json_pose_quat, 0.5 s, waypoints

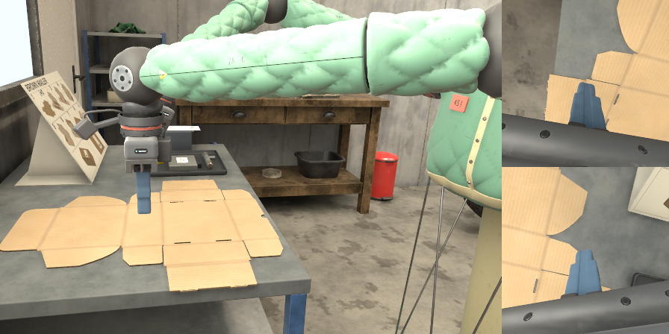R 953 -240 984, 42 0 -91, 33 -93 15, 0. L 973 164 981, 0 0 -100, -11 -99 0, 0. Base. Camera 1026 853 1248, -31 -91 -28, -95 31 4
{"right": {"position": [0.953, -0.240, 0.984], "rotation": [0.040, 0.959, 0.180, 0.214], "gripper": 0.000}, "left": {"position": [0.973, 0.164, 0.981], "rotation": [0.000, -0.998, 0.055, 0.001], "gripper": 0.000}, "base": [0.000, 0.000, 0.000]}

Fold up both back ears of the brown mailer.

{"right": {"position": [0.933, -0.246, 0.932], "rotation": [0.001, 0.999, -0.050, 0.004]}, "left": {"position": [0.976, 0.164, 0.931], "rotation": [0.000, -0.998, 0.056, -0.001]}, "base": [0.000, 0.000, -0.001]}
